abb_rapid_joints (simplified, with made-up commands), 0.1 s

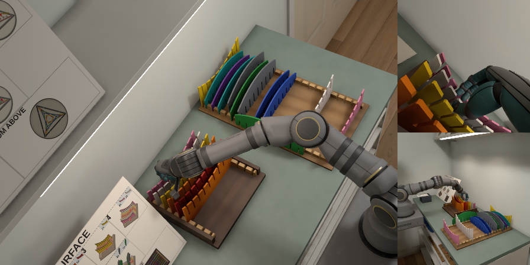R joints 17 73 63 69 -100 52 64, 658 143 78, 1 -4 -100, 100 -5 1, 13, tips 12 27 104, 18 52 105, 4 52 105. Torso joints 580. Base. Camera 10 623 1453, 40 -40 -83, -83 -55 -14
MoveAbsJ [16.8,73.2,63.4,68.9,-100.2,52.4,63.5], v10, fine, tool0;
g_MoveTo 12.5;
Set_thumb [12.5,26.8,104.1];
Set_index [18.4,51.6,105.4];
Set_middle [3.8,52.1,105.2];
Set_torso [579.9];
Set_base [0.0,0.0,0.0];

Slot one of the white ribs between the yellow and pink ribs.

MoveAbsJ [19.5,79.6,73.2,68.9,-108.8,58.2,61.5], v400, fine, tool0;
g_MoveTo 12.6;
Set_thumb [12.5,26.6,104.1];
Set_index [18.4,52.4,105.4];
Set_middle [3.9,52.2,105.2];
Set_torso [579.0];
